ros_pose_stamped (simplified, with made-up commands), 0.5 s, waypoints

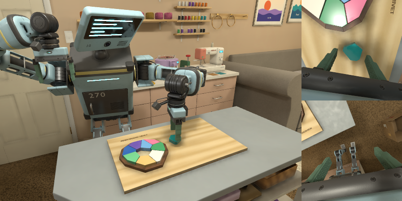R 389 -166 1143, 0 0 -100, 0 -100 0, 110. L 549 288 917, 0 0 -100, -100 9 0, 71. Camera 1156 67 1302, -92 18 -35, 21 98 -3
right_pose: {position: {x: 0.3892, y: -0.1658, z: 1.1428}, orientation: {x: -1.000, y: 0.000, z: -0.001, w: 0.000}}
right_gripper: {position: 0.1100}
left_pose: {position: {x: 0.5487, y: 0.2882, z: 0.9166}, orientation: {x: 0.676, y: -0.737, z: 0.000, w: 0.001}}
left_gripper: {position: 0.0710}

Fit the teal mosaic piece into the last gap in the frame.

right_pose: {position: {x: 0.3890, y: -0.1657, z: 1.1421}, orientation: {x: -1.000, y: 0.000, z: 0.000, w: 0.000}}
left_pose: {position: {x: 0.5479, y: 0.2891, z: 0.8968}, orientation: {x: 0.674, y: -0.739, z: -0.001, w: -0.003}}
left_gripper: {position: 0.0640}
